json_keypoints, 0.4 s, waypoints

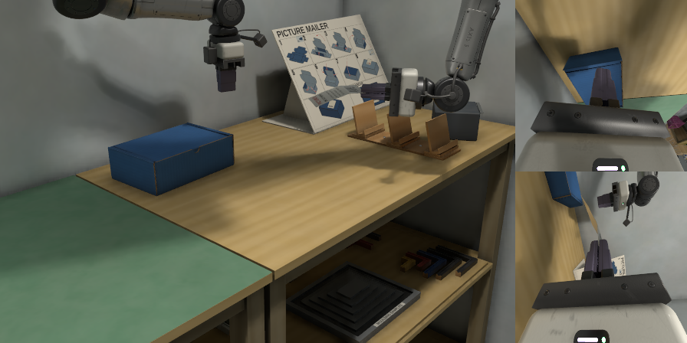R 190 -362 180, 57 82 0, 0 0 100, 0. L 386 -106 177, 0 0 -100, -100 -10 0, 0. Base. Camera -878 303 488, 87 -33 -37, -36 -93 -2
{"right": {"points": [121.8, -460.6, 180.2, 190.3, -362.0, 170.3, 190.3, -362.0, 190.7]}, "left": {"points": [385.6, -106.5, 296.9, 375.8, -107.3, 176.9, 395.7, -105.3, 176.9]}, "base": [0.0, 0.0, 0.000]}

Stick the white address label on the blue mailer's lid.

{"right": {"points": [121.2, -462.0, 180.7, 189.7, -363.5, 169.4, 189.7, -363.5, 192.1]}, "left": {"points": [385.1, -108.1, 296.9, 375.1, -108.8, 176.9, 395.0, -106.9, 176.9]}, "base": [-33.6, 72.8, 0.078]}
